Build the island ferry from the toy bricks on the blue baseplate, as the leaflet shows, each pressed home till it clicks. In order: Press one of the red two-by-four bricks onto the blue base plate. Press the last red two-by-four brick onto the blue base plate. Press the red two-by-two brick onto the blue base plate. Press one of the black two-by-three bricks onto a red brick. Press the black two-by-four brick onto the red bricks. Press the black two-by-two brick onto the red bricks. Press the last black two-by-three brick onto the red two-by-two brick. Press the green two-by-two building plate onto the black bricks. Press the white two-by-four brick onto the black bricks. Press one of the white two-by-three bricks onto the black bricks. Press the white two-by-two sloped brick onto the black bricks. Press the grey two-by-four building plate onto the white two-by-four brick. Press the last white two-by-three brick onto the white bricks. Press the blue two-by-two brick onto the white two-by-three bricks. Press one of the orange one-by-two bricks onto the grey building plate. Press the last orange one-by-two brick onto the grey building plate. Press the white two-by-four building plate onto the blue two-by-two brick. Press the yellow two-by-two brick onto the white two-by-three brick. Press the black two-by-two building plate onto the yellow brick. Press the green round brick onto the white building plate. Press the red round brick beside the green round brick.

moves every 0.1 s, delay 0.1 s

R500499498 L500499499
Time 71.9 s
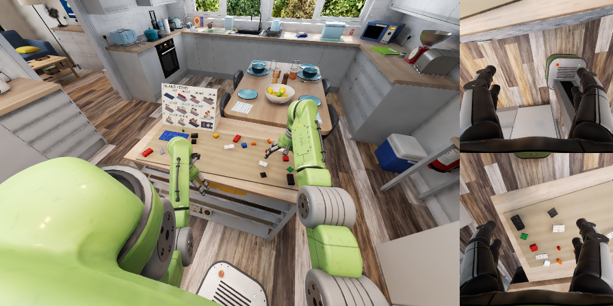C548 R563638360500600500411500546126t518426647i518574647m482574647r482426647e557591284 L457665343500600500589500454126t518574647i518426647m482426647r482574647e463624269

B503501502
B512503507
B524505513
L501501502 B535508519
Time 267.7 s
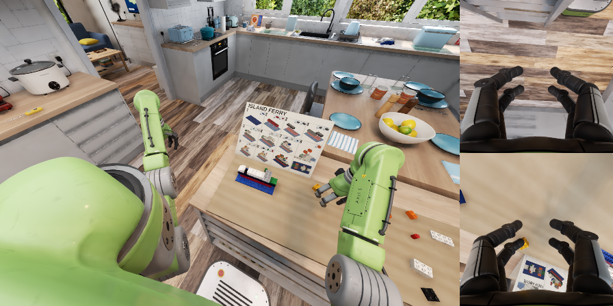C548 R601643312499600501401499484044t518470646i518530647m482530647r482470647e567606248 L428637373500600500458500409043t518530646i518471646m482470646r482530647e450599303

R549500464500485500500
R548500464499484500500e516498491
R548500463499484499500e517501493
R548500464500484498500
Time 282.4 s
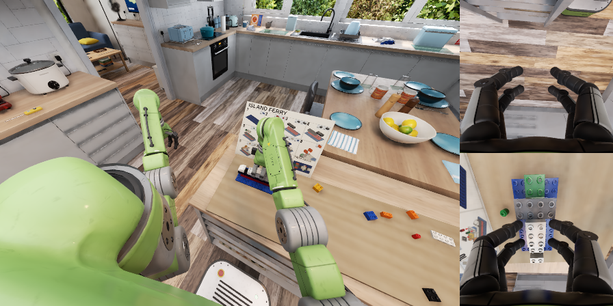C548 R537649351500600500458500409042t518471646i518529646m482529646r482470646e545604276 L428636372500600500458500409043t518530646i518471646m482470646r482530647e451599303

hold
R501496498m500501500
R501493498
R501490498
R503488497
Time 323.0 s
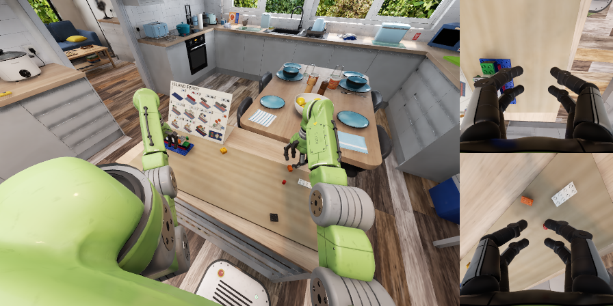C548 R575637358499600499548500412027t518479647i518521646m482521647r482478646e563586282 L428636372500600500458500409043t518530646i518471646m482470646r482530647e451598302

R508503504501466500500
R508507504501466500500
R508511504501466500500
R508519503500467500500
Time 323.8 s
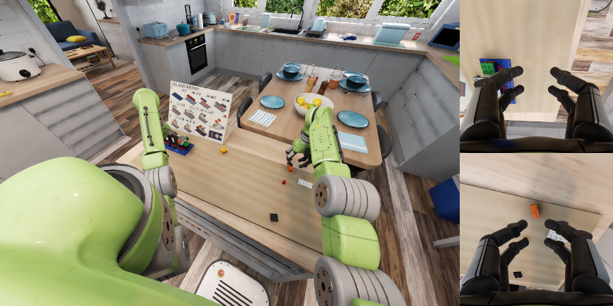C548 R581648362500600500599500486027t518479647i518521646m482521647r482478646e566584286 L428636372500600500458500409043t518530646i518471646m482470646r482530647e450598302

R503519500501488500500
R502512499501493500500
R501507499
R501503498500499500500
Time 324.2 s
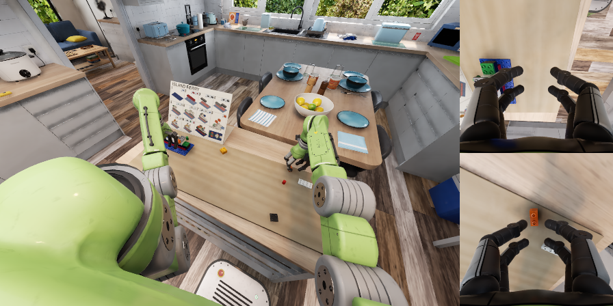C548 R583656363500600500600500505027t518479647i518521646m482521647r482478646e567587287 L428636372500600500458500409043t518530646i518471646m482470646r482530647e450598302

hold
hold
hold
R499499498
R498500498501500500500e498506499
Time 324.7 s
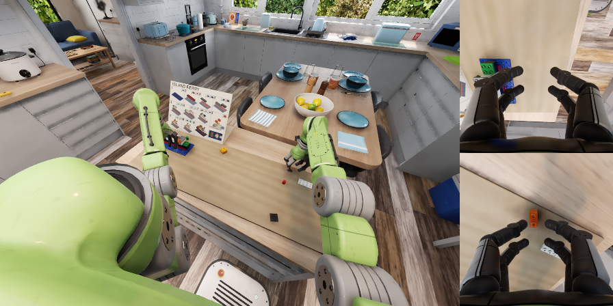C548 R583657363500600500600500505027t518479647i518521646m482521647r482478646e567587287 L428636372500600500458500409043t518530646i518471646m482470646r482530647e450598302

R497503498501499499500e498511499 Le500500502
R498507497
R499508497
R499509497
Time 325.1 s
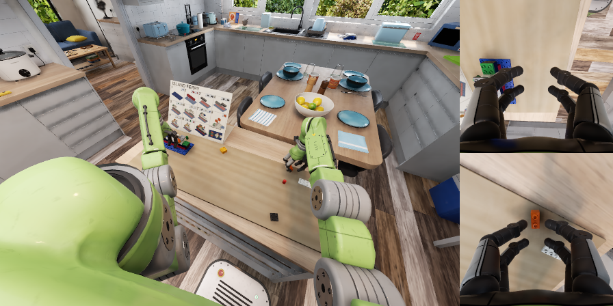C548 R582658363501600501600499506027t518479647i518521646m482521647r482478646e566590287 L428635372500600500458500409043t518530646i518471646m482470646r482530647e451597302

R499509498
R500508498t500503500i500498500m500497500r500502500
R501506498t500505500i500495500m500495500r500504500
R501504498t500505500
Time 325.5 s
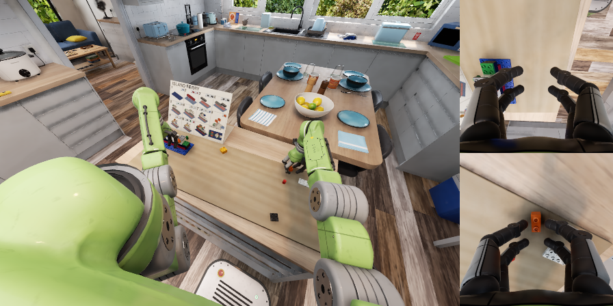C548 R582662363500600500600499506024t518480647i518520646m482520647r482479646e566592287 L428635372500600500458500409043t518530646i518471646m482470646r482530647e450597302

Rt500505500i500495500m500495500r500504500
Rt500505500i500495500m500495500r500504500
Rt500505500i500495500m500495500r500504500
Rt500500499i500500499m500495500r500504500
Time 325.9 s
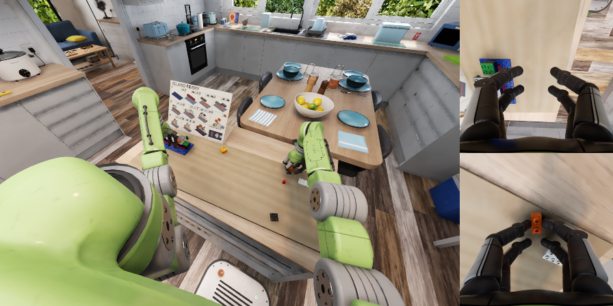C548 R582662363500600500600500506013t518486647i518515647m482513647r482485646e566592287 L428635372500600500458500409043t518530646i518471646m482470646r482530647e450597302

Rt500499499i500500499m500495500r500504500
Rm500495500r500504500
R500499498m500495500r500504500
Rt500499500i500501500m500495500r500504500
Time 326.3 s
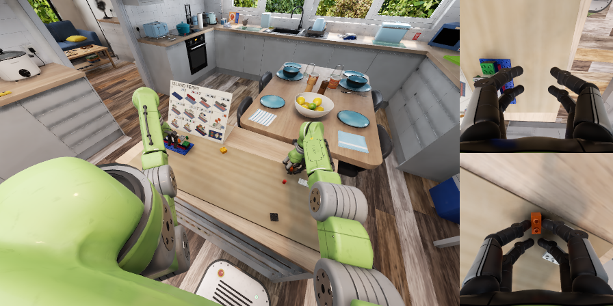C548 R582662363500600500600500506015t518485646i518516646m482508647r482489646e566592287 L428635372500600500458500409043t518530646i518471646m482470646r482530647e450597302

Rr500504500
Rr500505500
Rr500503500
Rt500511496i500484494m500483491r500515492
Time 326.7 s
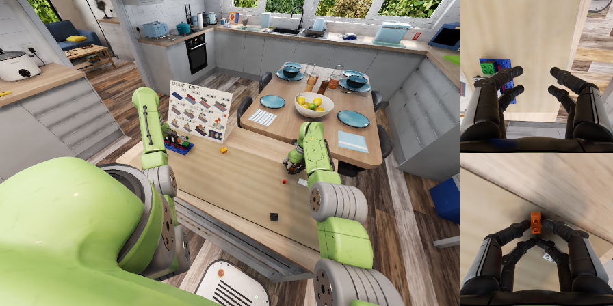C548 R582662363500600500600500506017t518484646i518517646m482506647r482492647e566592287 L428635372500600500458500409043t518530646i518471646m482470646r482530647e451597302

Rt500502500i500498500m500498499r500504499
Rt500501500i500498500m500495498r500505498
Rt500512495i500483493m500480489r500520490
Rt500522489i500469483m500467478r500533479
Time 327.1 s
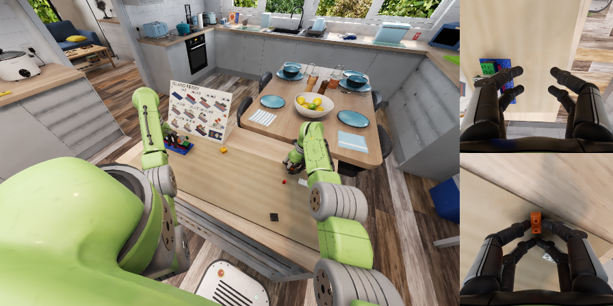C548 R582662363500600500600500506013t518486646i518514646m482505647r482493647e566592287 L428635372500600500458500409043t518530646i518471646m482470646r482530647e450597302

Rt500525486i500465478m500462472r500537473
hold
Rt500525486r500537473
R500497498i500465479
R500494498
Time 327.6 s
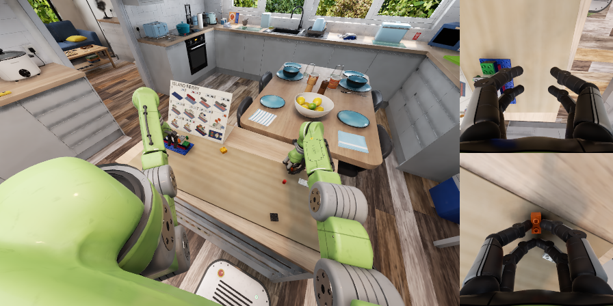C548 R582662363500600500600500506009t518488645i518513645m482504646r482495646e566592287 L428635372500600500458500409043t518530646i518471646m482470646r482530647e450597302

R500489498e501501501
R500483498
R501474498
R501466499500500501500
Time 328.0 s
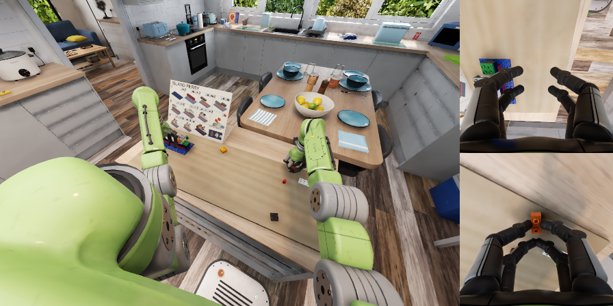C548 R582658363500600500600500506009t518488645i518513645m482504646r482495646e566591286 L428634372500600500457500409043t518530646i518471646m482470646r482530647e450596302

R501463498
R500463498
R500466498
R500471498
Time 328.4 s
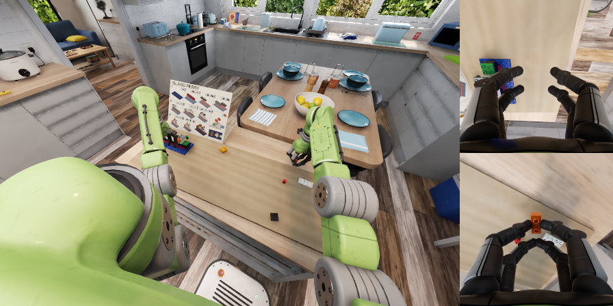C548 R582644363500600501600500506009t518488645i518513645m482504646r482495646e566584286 L428634372500600500457500409043t518530646i518471646m482470646r482530647e450596302

R500479498
R501487498
R501493498
hold
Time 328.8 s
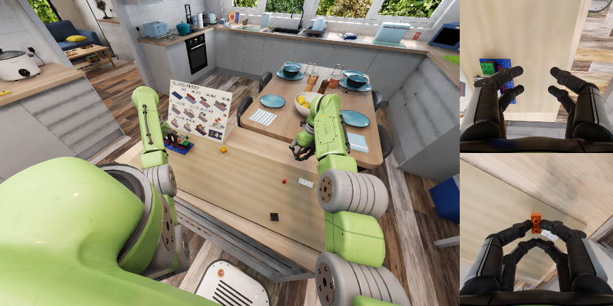C548 R582634363500600501600500506009t518488645i518513645m482504646r482495646e566578287 L428634372500600500458500409043t518530646i518471646m482470646r482530647e451596302

R500499498
hold
hold
hold
B500502500
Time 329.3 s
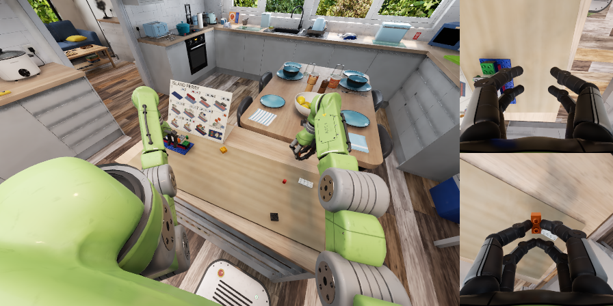C548 R582634363500600500600500506009t518488645i518513645m482504646r482495646e566578287 L428634372500600500458500409043t518530646i518471646m482470646r482530647e450596302

B500507500
B500514500
B500522500
B500529500
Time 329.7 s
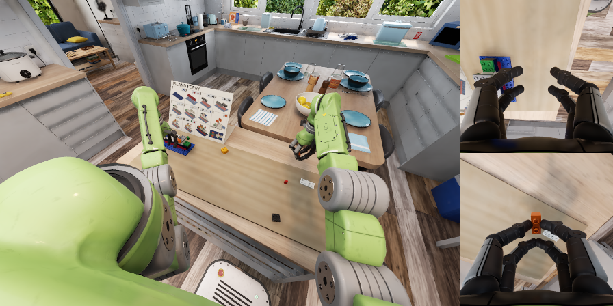C548 R581634363499600501600501506009t518488645i518513645m482504646r482495646e566578287 L427633373500600500458500409043t518530646i518471646m482470646r482530647e450596303

B500535500
B500541500
B500547500
B501552500
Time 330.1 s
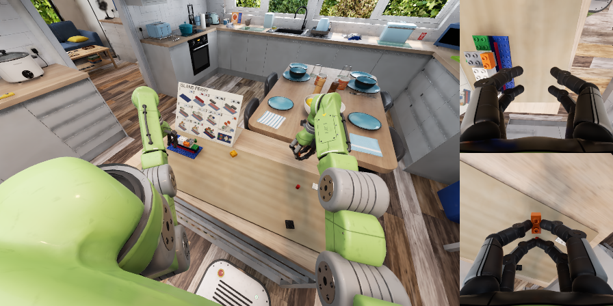C548 R581634363499600500600501506009t518488645i518513645m482504646r482495646e565578287 L428634372500600500458500409043t518530646i518471646m482470646r482530647e450596303

B501555500
B500558500
B500561500
B500564500
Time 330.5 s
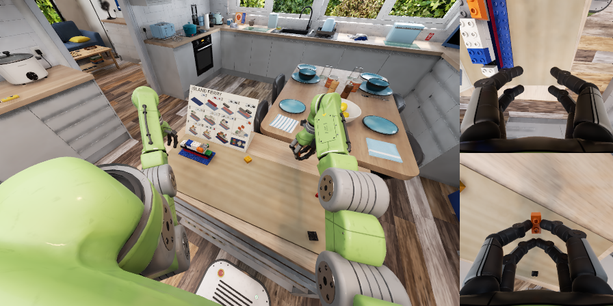C548 R581634363499600500600500506009t518488645i518513645m482504646r482495646e568578285 L428634372500600500458500409043t518530646i518471646m482470646r482530647e453596301

B500564500
B500564500
B501563500
B501561500
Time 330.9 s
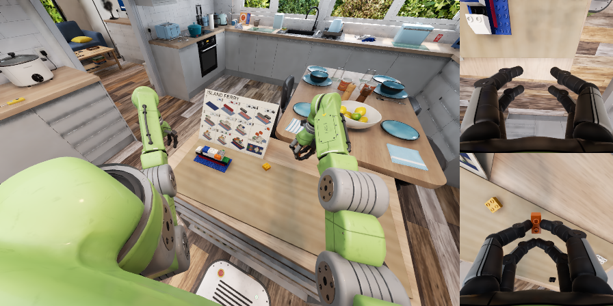C548 R582634363500600500600500506009t518488645i518513645m482504646r482495646e569578285 L428634372500600500458500409043t518530646i518471646m482470646r482530647e454596301

B500558500
B500555500
B500551500
B500546500
